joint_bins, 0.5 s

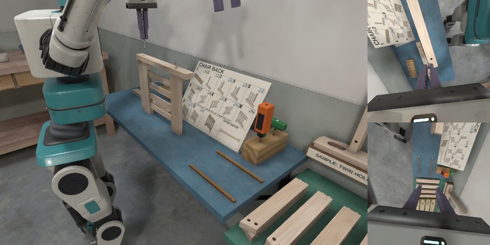R joints 152 41 -118 72 -64 114 -79, 446 -351 540, 17 -14 -98, 96 23 14, 48. L joints 128 49 -93 110 -58 106 -21, 363 215 387, 1 1 -100, -100 -9 -1, 8. Torso joints 398. Base. Camera 97 -910 563, 34 81 -49, 92 -38 1

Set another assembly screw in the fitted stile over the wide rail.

128 128 128 128 128 128 128 95 126 129 126 140 128 120 136 1 128 128 128 128
